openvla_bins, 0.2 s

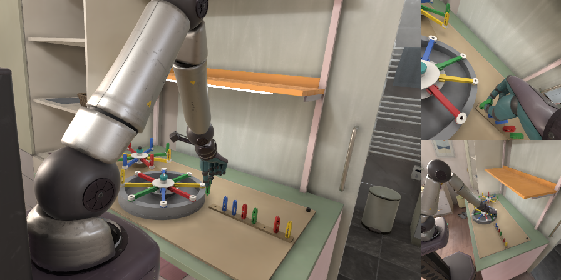R -6 143 915, -6 95 30, 42 -25 87, 0, tips 15 37 124, 16 58 125, 6 45 66, -10 40 58, -21 40 53. Base. Camera 483, 8 -96 -26

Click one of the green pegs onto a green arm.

86 122 117 132 70 113 0 128 128 128 128 128 128 128 128 128 128 128 128 128 128 128 128 128 128
